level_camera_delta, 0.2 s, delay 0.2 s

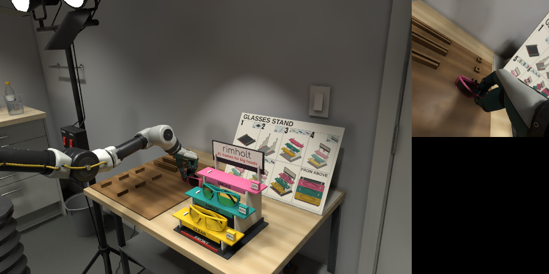R -102 532 1137, 0 100 0, 81 0 59, 2, tips 14 38 124, 24 54 125, 6 54 125, -10 40 59, -21 40 54. Base. Camera 582, -2 31 95, 100 5 0

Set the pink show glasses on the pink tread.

R504424481501502500498t501507498i500498499m500497499r499503498l500501498 B500500500
